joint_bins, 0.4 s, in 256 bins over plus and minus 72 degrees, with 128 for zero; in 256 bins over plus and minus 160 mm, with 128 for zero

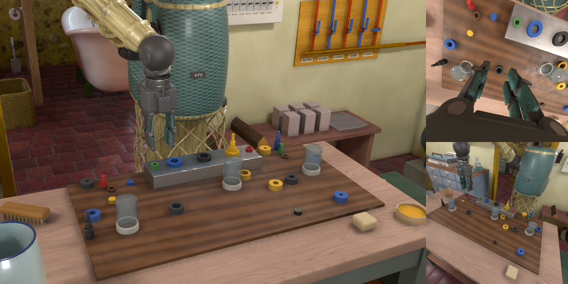R joints 139 34 30 96 -49 -65 26, 780 -281 211, 0 1 -100, -10 99 1, 38. Torso joints 623. Camera 1878 -522 731, -85 30 -42, 32 95 3

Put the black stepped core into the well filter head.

122 133 127 111 128 122 112 87 128
